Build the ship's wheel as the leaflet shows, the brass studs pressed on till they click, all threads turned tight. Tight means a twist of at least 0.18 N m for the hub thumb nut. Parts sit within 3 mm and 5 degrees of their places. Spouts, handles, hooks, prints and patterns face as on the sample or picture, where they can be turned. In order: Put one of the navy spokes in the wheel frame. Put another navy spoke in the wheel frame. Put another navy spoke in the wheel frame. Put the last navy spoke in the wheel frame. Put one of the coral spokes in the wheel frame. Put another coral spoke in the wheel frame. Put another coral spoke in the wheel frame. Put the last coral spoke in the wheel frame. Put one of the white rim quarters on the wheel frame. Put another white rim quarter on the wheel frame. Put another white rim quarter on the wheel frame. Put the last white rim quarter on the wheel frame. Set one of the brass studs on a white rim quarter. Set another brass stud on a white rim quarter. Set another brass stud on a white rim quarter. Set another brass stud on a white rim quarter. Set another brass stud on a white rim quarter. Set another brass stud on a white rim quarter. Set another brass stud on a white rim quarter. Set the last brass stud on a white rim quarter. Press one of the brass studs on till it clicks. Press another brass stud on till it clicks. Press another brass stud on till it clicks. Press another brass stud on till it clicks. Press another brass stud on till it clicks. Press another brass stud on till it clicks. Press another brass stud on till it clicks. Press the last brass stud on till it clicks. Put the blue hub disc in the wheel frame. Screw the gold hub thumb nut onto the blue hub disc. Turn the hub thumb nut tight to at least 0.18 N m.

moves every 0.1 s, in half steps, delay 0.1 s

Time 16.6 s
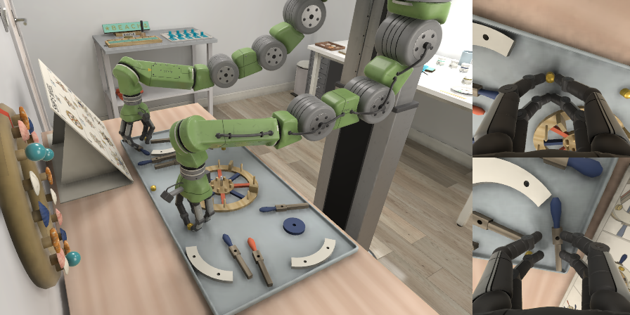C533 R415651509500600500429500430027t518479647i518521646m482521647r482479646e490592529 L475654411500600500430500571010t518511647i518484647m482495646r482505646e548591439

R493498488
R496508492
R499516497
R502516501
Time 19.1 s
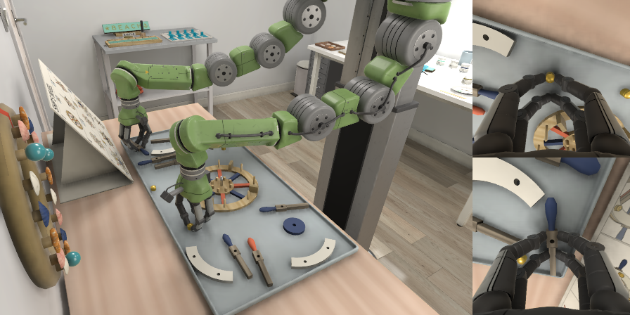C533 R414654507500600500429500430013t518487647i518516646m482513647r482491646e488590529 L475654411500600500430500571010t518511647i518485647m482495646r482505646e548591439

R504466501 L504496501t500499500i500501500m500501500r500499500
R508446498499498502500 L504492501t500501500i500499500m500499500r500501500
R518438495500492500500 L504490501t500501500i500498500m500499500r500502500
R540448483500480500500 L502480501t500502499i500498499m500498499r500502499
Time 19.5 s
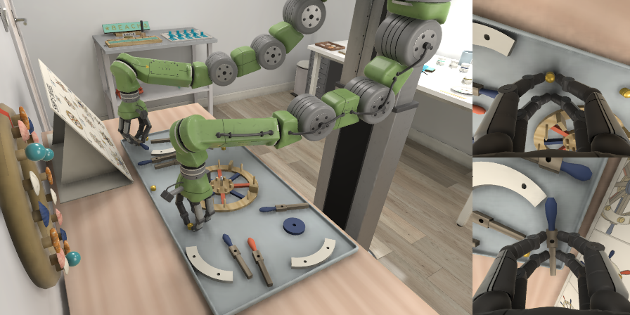C533 R415645507500600500430500428013t518487647i518516646m482513647r482490646e490590529 L475653411500600500430500571014t518513647i518482648m482493646r482507646e548591439

R560466475500468500500 L502468501t500503499i500498499m500497499r500502499
R577486470501462498500 L503452499t500508499i500493499m500488500r500511500
R581494467501458498500 L507448500500498500500i500494500m500487501r500512501
R584498467501456498500 L517458504500484500500t500505500i500497500r500511501
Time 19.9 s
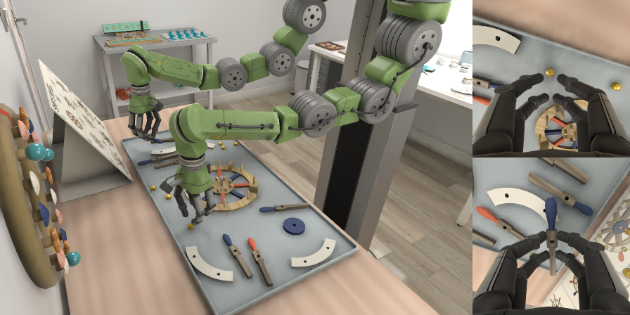C533 R429641501500600500450500413013t518487647i518516646m482513647r482490646e500596527 L476645411499600500430500571026t518520646i518477647m482484646r482516646e548588439

R582498466501456498500 L531476508501468498500i500501500
R584500464501456498500 L549492513501446498500
R585500465501456498500 L563498517500428500500
R584500467501456498500 L573500520500418500500
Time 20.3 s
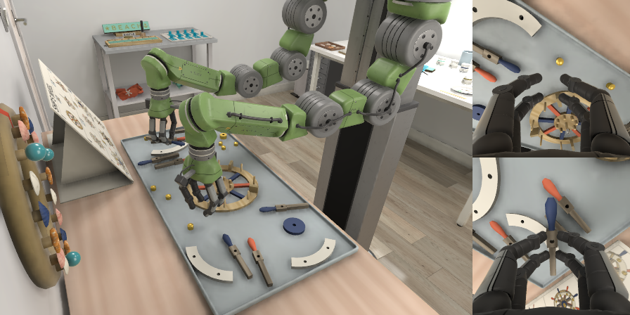C533 R446641494500600500480500402013t518487647i518516646m482513647r482490646e513600526 L484642413499600500409499542027t518521646i518478646m482479646r482521646e556592442

R581498467500456500500 L575498521501416498500
R581500467501456498500r500515493 L573500520501414498500
R581500467501458498500 L572502518501414498500
R582500466499458497500 L573502520501414498500
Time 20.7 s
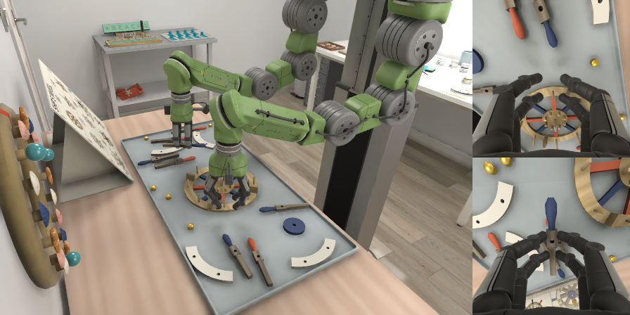C533 R463641487499600501511501401013t518487647i518516646m482513647r482490646e525602527 L499641418499600500402499482027t518521646i518478646m482479646r482521646e569600447

R581500467499458497500 L572500521501416498500
R581500467501456498500 L572500521501416498500
R581500467500456500500 L572502521501414498500
R581500467498458499500 L573502520501414498500
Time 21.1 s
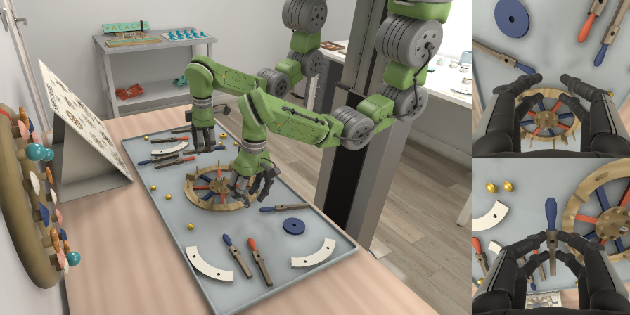C533 R480641480499600501542501409013t518487647i518516646m482513647r482490646e535603528 L514641422499600500430499429027t518521646i518478646m482479646r482521646e581605451

R580498469499458497500 L573502520501416498500
R580498469501458498500 L572502521501416498500
R577500470500458500500 L571504520502418497500
R571500472498464499500 L563510517502426497500
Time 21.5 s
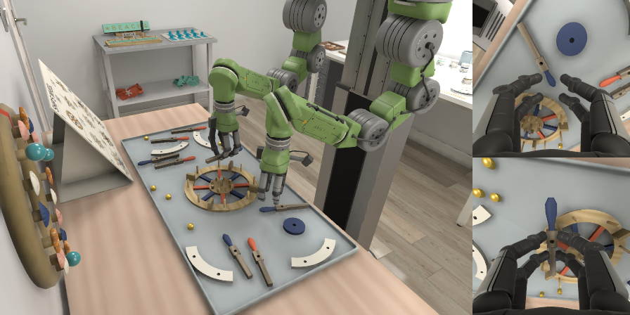C533 R496641473499600501567501426013t518487647i518516646m482513647r482490646e542603530 L529642426499600500483500401027t518521646i518478646m482479646r482521646e594608457

R558500478499470497500 L552518515501438498500
R536498485499480497500 L534520510501460498500
R519500493500490500500 L518518505501480498500
R508500498500496500500
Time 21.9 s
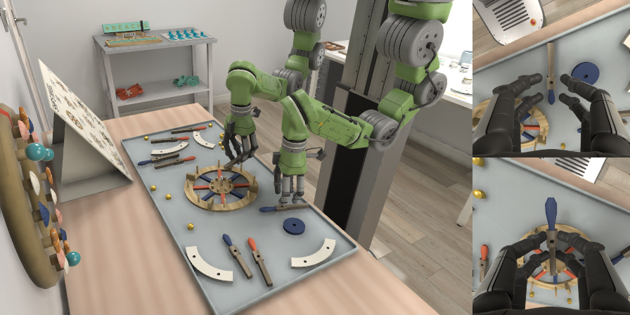C533 R505641470500600501578500437013t518487647i518516646m482513647r482490646e545603530 L537645428499600500515501401027t518521646i518478646m482479646r482521646e601611460

L503504502500498500500
Rt500513495i500482493r500514494
hold
hold
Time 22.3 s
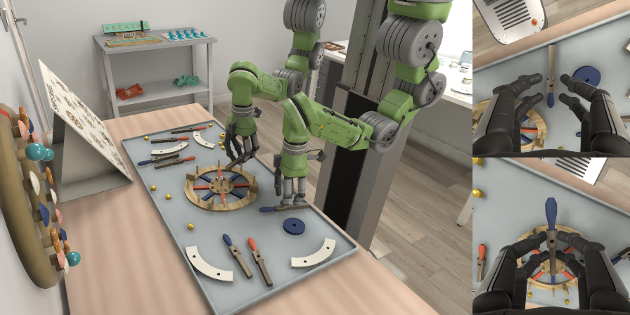C533 R505641470500600501578500438012t518487647i518516647m482513647r482490646e545603530 L537646428499600501516501401027t518521646i518478646m482479646r482521646e601612460

hold
R499500502 L499498502
R496500502 L496498502
Re503484507 Le511460505
Re504482505 Le513462506
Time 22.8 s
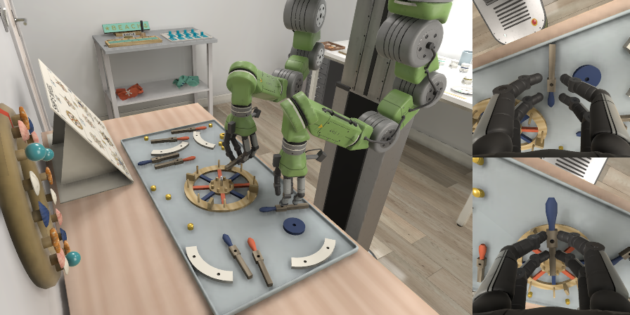C533 R504641470500600501578500438012t519488647i518516647m482513647r482490646e545602530 L536646428500600500515500401027t518521646i518478646m482479646r482521646e602609460

R503498502
hold
hold
hold
